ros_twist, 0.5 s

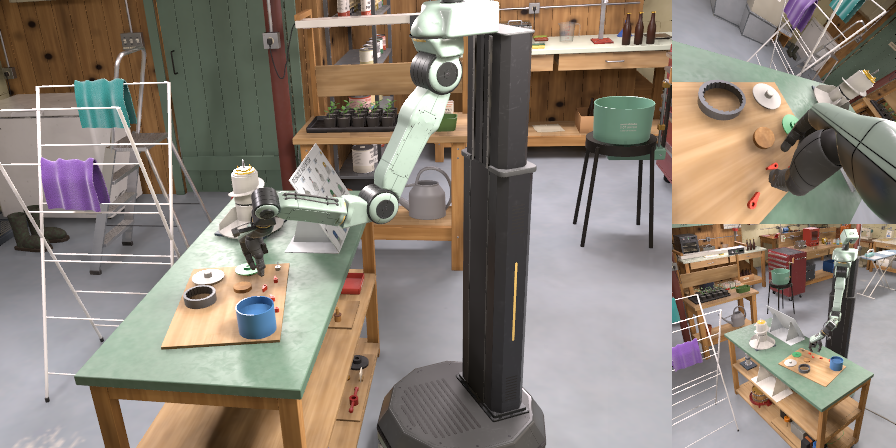R 643 -53 100, -7 4 -100, 24 -97 -6, 21, tips 20 28 149, 20 84 150, 8 52 90, -13 48 79. Base. Camera 888 1737 982, -25 -89 -39, -95 30 -7

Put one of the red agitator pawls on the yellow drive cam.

twist: {linear: {x: -0.046, y: 0.088, z: -0.066}, angular: {x: -0.17, y: -0.16, z: -0.17}}
gripper: {position: 0.020}
thumb: {thumb_x: 0.000, thumb_y: 0.000, thumb_z: 0.000}
index: {index_x: 0.000, index_y: 0.000, index_z: 0.000}
middle: {middle_x: 0.000, middle_y: 0.000, middle_z: 0.000}
ring: {ring_x: 0.000, ring_y: 0.000, ring_z: 0.000}
cmd_vel: {linear: {x: 0.000, y: 0.000}, angular: {z: 0.000}}
